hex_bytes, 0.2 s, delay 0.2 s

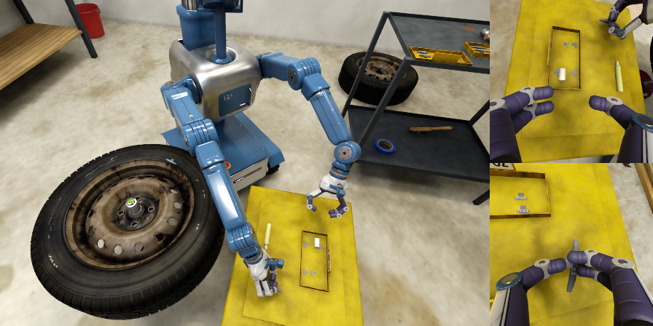R 116 859 206, 45 83 -32, -28 -21 -94, 7, tips 0 -15 129, 12 3 128, -12 13 131. L 295 778 421, -23 84 -49, -97 -14 21, 47, tips 0 32 129, 12 -31 131, -12 -31 131. Camera 1239, 2 77 64, 100 -3 0

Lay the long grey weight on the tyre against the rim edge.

7868F56B181B7F380EFFF8008008008008008008007E77FB800800800800800800A1E800800800800800800800800800
